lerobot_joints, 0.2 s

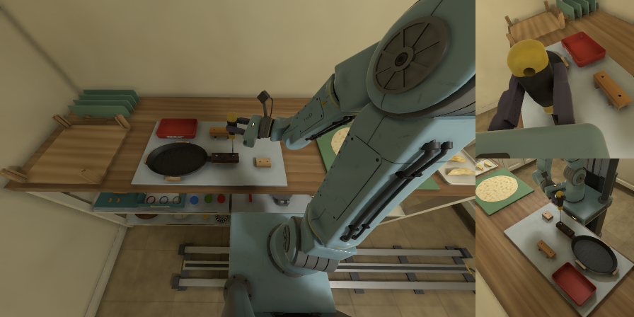R joints 9 10 14 146 83 90 -3, 395 200 232, 32 95 -5, 95 -32 -1, 32. Torso joints 475. Camera 11 185 590, 56 0 -83, 1 -100 0
{"j1.pos": 8.9, "j2.pos": 9.6, "j3.pos": 13.7, "j4.pos": 145.9, "j5.pos": 82.6, "j6.pos": 90.3, "j7.pos": -3.5, "grip.pos": 45, "t1.pos": 474.9}

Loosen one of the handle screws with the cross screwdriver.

{"j1.pos": 8.6, "j2.pos": 9.9, "j3.pos": 13.6, "j4.pos": 146.6, "j5.pos": 84.1, "j6.pos": 89.8, "j7.pos": -4.5, "grip.pos": 1, "t1.pos": 474.9}
